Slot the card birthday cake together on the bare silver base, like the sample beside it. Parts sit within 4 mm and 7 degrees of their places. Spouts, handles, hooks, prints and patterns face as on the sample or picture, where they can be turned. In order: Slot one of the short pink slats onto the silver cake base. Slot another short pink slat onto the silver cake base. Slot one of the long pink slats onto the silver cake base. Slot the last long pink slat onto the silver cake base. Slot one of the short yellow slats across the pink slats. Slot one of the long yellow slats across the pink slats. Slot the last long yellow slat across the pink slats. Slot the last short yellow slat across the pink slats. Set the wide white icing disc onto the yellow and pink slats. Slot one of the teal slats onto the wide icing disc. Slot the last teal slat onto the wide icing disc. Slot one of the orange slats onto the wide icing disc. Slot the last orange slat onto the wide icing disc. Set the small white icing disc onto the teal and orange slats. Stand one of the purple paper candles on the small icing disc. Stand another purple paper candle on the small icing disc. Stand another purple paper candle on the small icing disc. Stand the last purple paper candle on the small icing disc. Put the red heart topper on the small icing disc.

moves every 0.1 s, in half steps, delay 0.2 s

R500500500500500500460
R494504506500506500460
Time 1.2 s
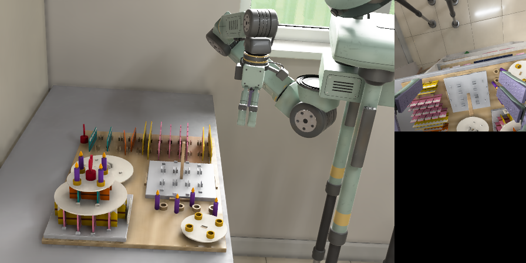C525 R546639570500600500481500402120e532609654

R483510518500516500460
R472518532500524500460
R466522538500530500460
R461524544500536500460
R459524544500538500460
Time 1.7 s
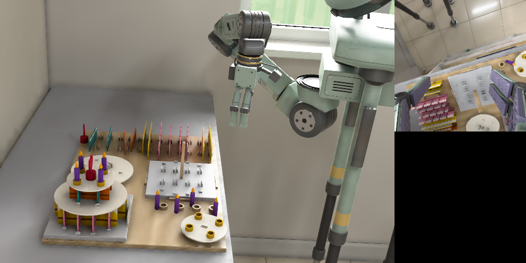C525 R540642576500600500466500406091e535612661

R461524544500536500460
R459524542501536502460
R459524544501536502460
R459524544500536500464
R461524544500536500500
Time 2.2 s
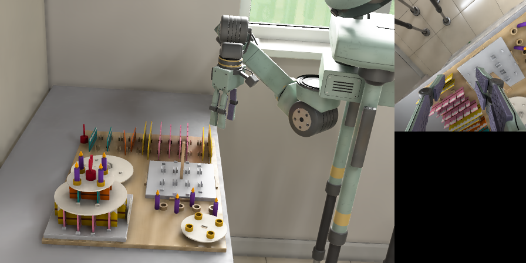C525 R529649588500600500435500424045e542617673

R461524542501536502500
R459524544501536502500
R461524544502534499500
R459524544502536499500e527502521
R461524542501536502500e527502521
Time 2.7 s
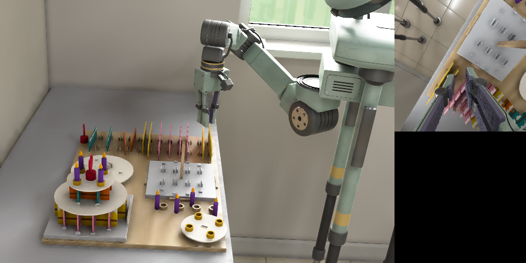C525 R518656600500600500413500450018e549620681

R459524544501536502500e525504519
R461524544500536500500
R461524542500536500500
R462522539501532502500
R470520532501528502500
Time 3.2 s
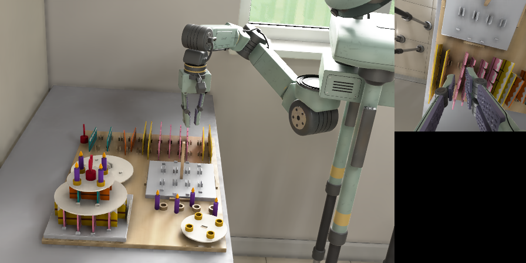C525 R507662612501600500402501482018e555621685

R479514526501520502500
R486508515500512500500
hold
hold
hold
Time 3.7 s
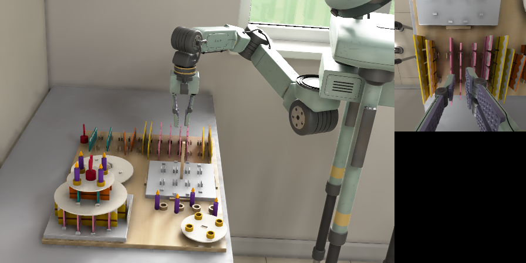C525 R502666618501600500400501498018e557622687

hold
R501502502501500502491
R499518504
R500536506
R500546506
R499544504
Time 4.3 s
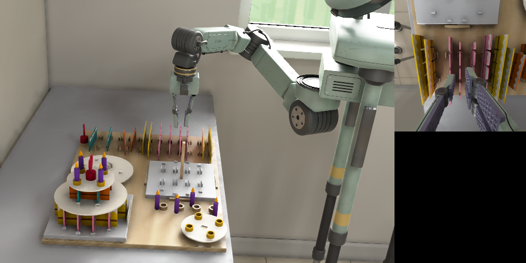C525 R502668618500600500400500498012e557624688

R501534502
R500524500
hold
R500502500
R500500500500500500491
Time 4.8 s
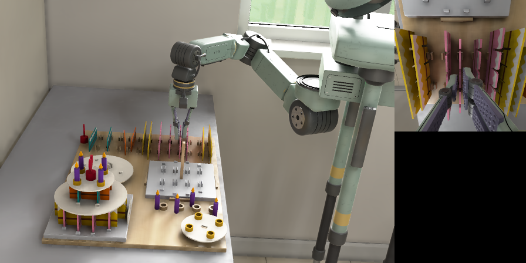C525 R502677619500600500400500498009e557628689

hold
hold
hold
hold
hold
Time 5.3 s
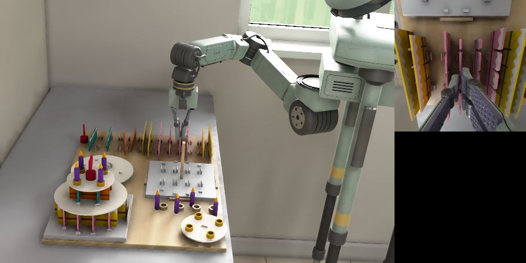C525 R502677619500600500400500498003e557628689

hold
hold
R500476500
R500450494
R495430470
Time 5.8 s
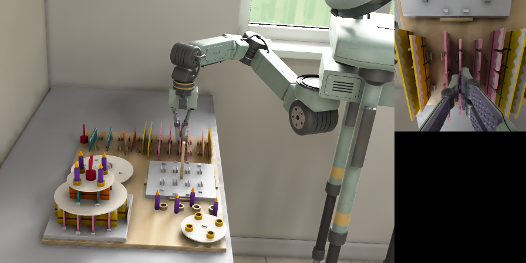C525 R502677619500600500400500498002e557627689

R488428443
R483450417
R479474400
R477494394
R477504394
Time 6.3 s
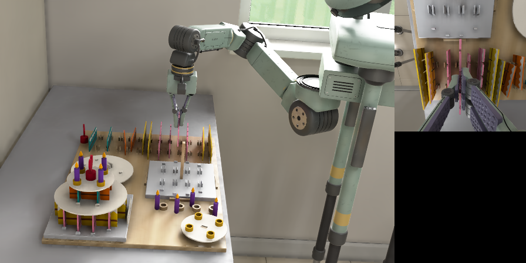C525 R499662605500600500400500498002e546617676

R477512394e431506425
R479518398e429526426
R481524414e442524436
R485526433
R491530457
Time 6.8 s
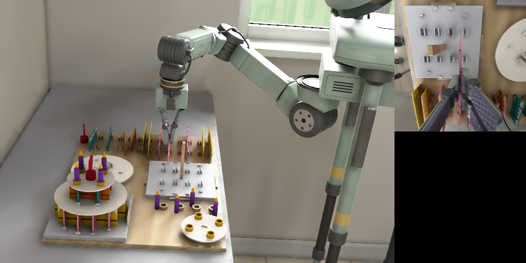C525 R493664577500600501400500498002e528618656

R495532478
R498522492
R499506498
hold
hold
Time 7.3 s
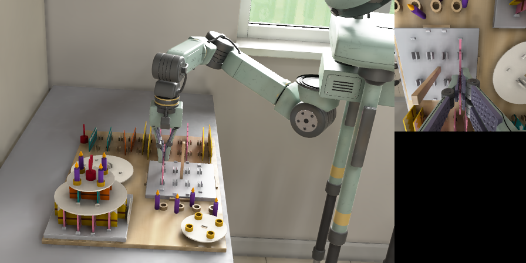C525 R492670568500600500400500498002e524620652

hold
R501504502
R503508501
R503510501499500503500
R500510500
R500510500500500500500
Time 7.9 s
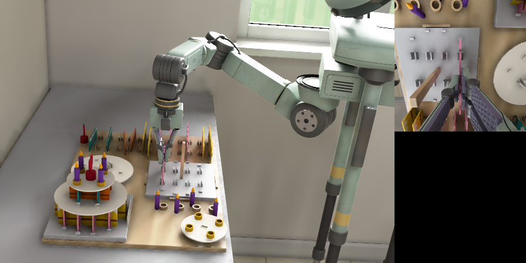C525 R492672569499600500400499498002e525621653

R500512500
R500512500
R500510500
hold
hold
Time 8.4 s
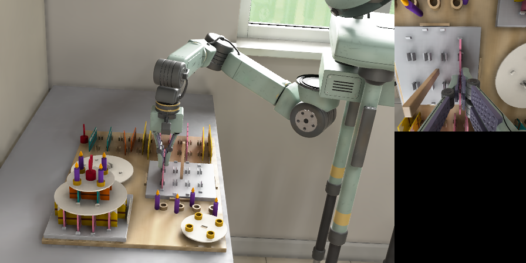C525 R492674569499600500400499498002e524622653

R500502500500500500510
R500502500500500500503
hold
hold
hold
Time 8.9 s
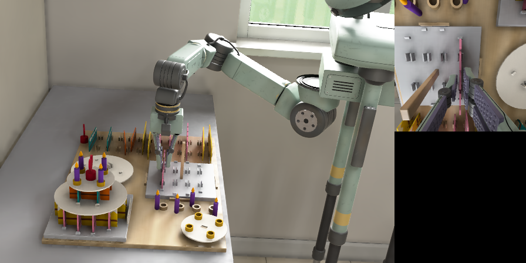C525 R492675569499600500400499498008e524622653

hold
hold
hold
hold
hold
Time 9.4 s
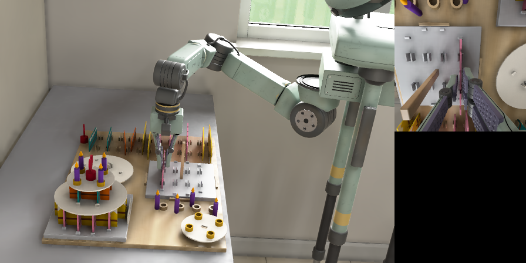C525 R492675569499600500400499498008e524622653

hold
hold
hold
hold
hold
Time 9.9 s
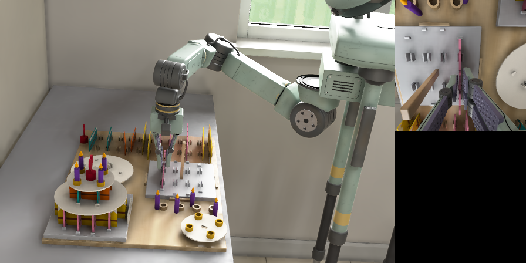C525 R492675569499600500400499498008e524622653

R500480500
R499458504
R500446527
R503448556500500500510
R504466579
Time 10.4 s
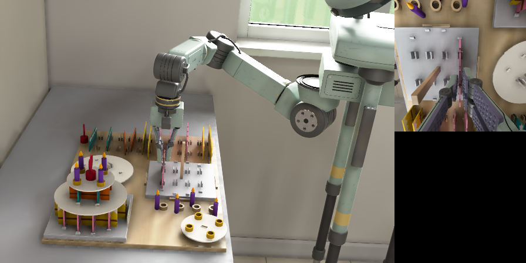C525 R492667571499600500400499498008e526619654

R506488592499500498500
R505502597
R505508595
R505512595
R504514593
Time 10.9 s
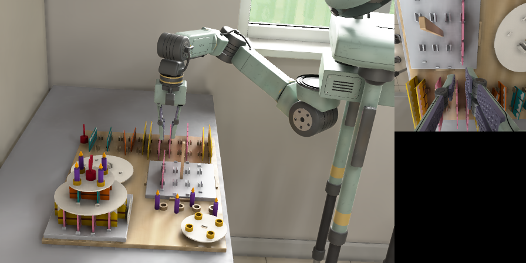C525 R493664595499600499400499498018e538621672

R504512587501502497500
R503508577
R501506556
R501504537
R502504518
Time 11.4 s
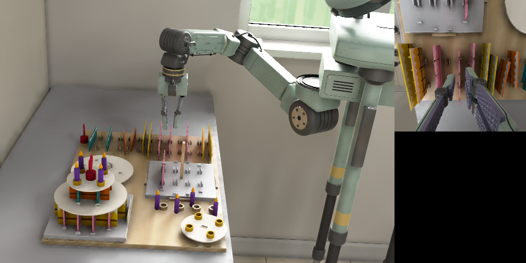C525 R494666616500600499400500499018e550626684

hold
hold
hold
R500516500500498500500
R500532500
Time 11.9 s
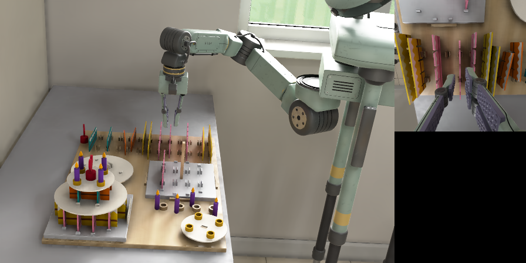C525 R494667618500600500400500499018e551627685

R500542500500498500500
R500540500
R500530500
R500520500
hold
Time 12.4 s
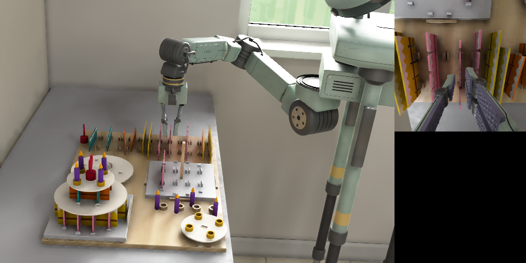C525 R494676618500600500400500498018e551631686

hold
R500500500500500500482
hold
hold
hold
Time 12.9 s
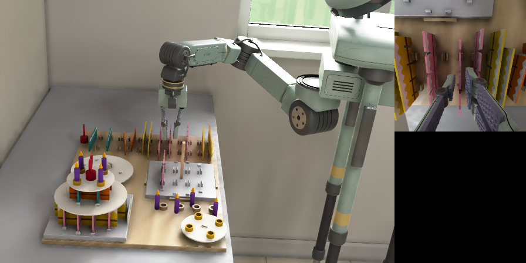C525 R494677618500600500400500498016e551632687

hold
hold
hold
hold
hold
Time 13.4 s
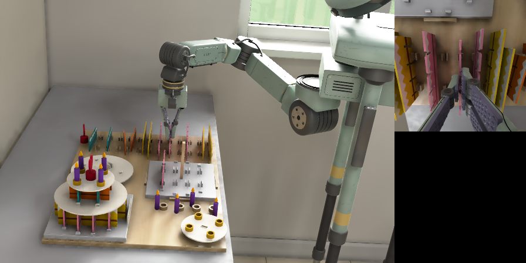C525 R494677618500600500400500498002e551632687

hold
R500478500
R503456495
R513440473
R523438447
R534454427
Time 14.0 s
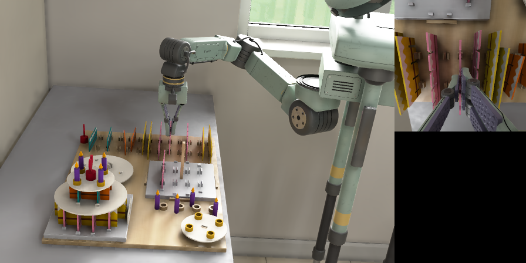C525 R495671617500600500400500498002e551627685

R541470416
R543482409500500500500
R542488407
R542494407
R541498410
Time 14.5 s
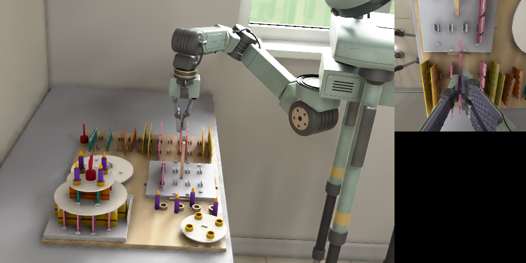C525 R505661596500600501400500498002e543618674

R539506417e461492447
R536514426e451518450
R528526441e456524459
R520534456
R513536473
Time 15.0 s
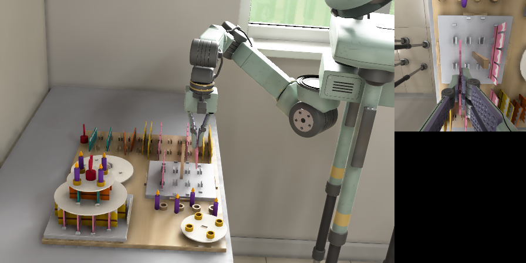C525 R515663574500600500400500498002e531617660

R505530488
R501518497
hold
hold
hold
